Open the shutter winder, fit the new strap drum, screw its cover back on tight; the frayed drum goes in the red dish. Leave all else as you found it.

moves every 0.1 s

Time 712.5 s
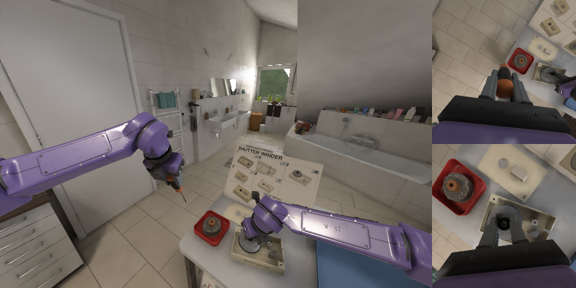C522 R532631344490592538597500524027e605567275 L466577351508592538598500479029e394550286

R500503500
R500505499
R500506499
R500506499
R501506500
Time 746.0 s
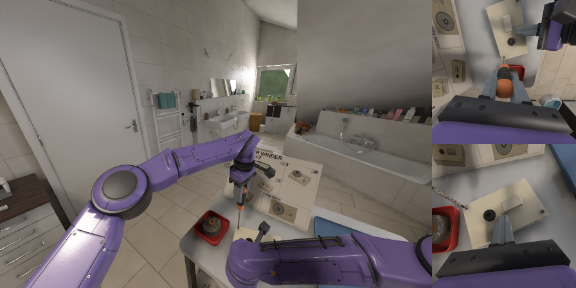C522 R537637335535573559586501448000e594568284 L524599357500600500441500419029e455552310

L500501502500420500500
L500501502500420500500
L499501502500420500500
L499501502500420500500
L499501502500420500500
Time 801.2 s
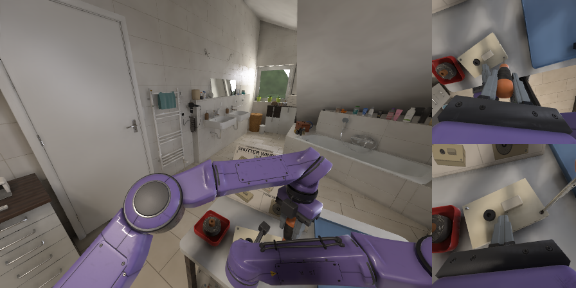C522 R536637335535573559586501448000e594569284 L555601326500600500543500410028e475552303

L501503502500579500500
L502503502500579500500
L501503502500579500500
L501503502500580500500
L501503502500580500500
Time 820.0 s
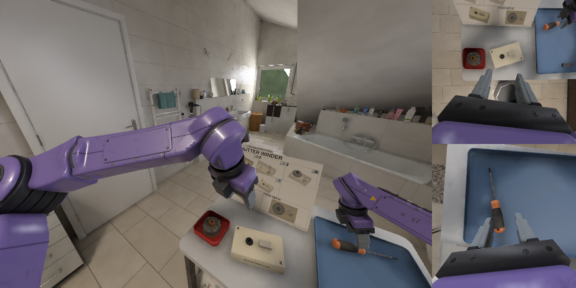C522 R624626337535593491477499403048e622572260 L517571325529591531573500432049e421541299

hold
hold
hold
hold
hold
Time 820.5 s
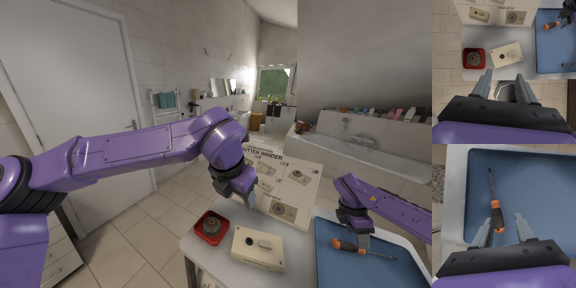C522 R624626337535593491477499403048e622572260 L517571325529591531573500432049e421541299

done
